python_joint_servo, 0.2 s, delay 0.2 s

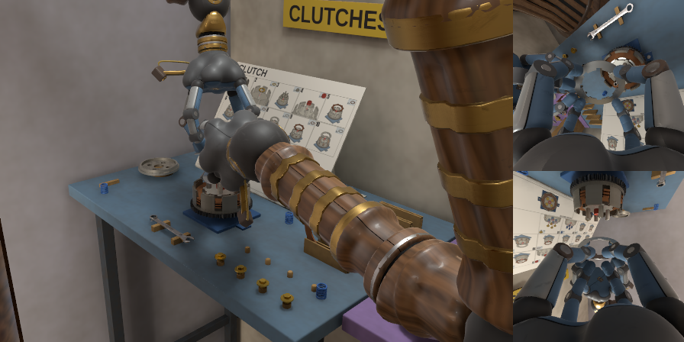R joints 68 25 -123 112 -11 -31 -11, 591 152 997, 68 65 -32, -33 67 67, 24, tips 0 -22 179, 22 0 179, 0 22 179, -22 0 179. L joints 43 86 -116 90 111 -64 -54, 633 198 991, -27 -27 -92, -3 96 -28, 84, tips 0 50 178, 52 1 178, 1 -53 179, -55 0 178. Torso joints 514. Base. Camera -146 -354 1307, 80 48 -36, 52 -86 1
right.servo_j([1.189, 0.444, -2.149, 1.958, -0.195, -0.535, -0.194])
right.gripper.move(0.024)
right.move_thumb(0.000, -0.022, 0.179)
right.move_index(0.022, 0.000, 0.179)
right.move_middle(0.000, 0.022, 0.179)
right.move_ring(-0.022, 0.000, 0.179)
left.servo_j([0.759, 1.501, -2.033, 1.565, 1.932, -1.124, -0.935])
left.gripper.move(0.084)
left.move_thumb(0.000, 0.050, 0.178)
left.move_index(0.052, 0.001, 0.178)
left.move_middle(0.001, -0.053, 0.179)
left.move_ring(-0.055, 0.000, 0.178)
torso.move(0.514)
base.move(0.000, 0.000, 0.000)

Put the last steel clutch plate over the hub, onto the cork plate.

right.servo_j([1.304, 0.507, -2.250, 2.113, -0.137, -0.731, -0.141])
right.move_thumb(0.000, -0.021, 0.179)
right.move_index(0.023, 0.000, 0.179)
right.move_ring(-0.021, 0.000, 0.179)
left.servo_j([0.744, 1.510, -2.053, 1.580, 1.877, -1.096, -0.925])
left.gripper.move(0.069)
left.move_thumb(0.000, 0.034, 0.172)
left.move_index(0.027, 0.000, 0.169)
left.move_middle(0.000, -0.025, 0.169)
left.move_ring(-0.028, 0.000, 0.169)
torso.move(0.515)
